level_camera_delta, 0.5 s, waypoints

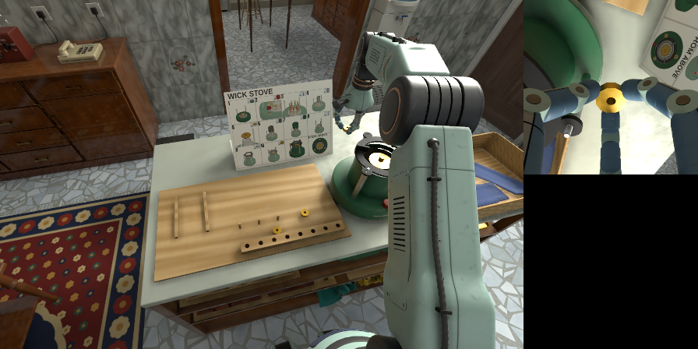R 292 501 632, 0 100 -1, -2 1 100, 21, tips 0 -19 146, 16 9 146, -16 9 146. Base. Head -12 50. Camera 1534, 0 77 64, 100 0 0

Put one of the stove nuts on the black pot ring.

R525480499500583499485t500511495i485492493m515491492 B500500500
